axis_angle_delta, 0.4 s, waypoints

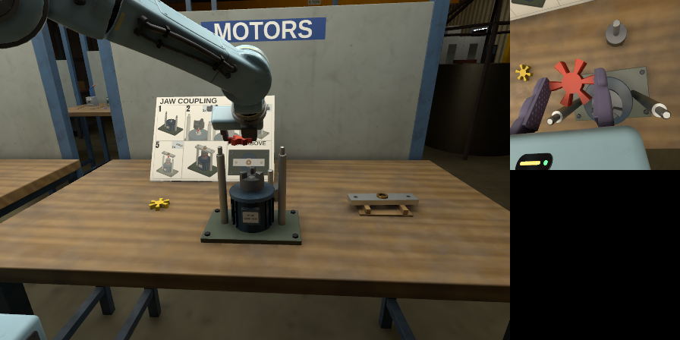R 522 511 214, -3 71 -70, 100 3 -1, 53. Base. Camera 582 -136 364, -8 94 -34, 100 7 -2

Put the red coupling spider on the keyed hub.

position: 2.9 -4.2 -3.6; rotation: -0.02 -0.25 -0.97 1.9; gripper: 4.4
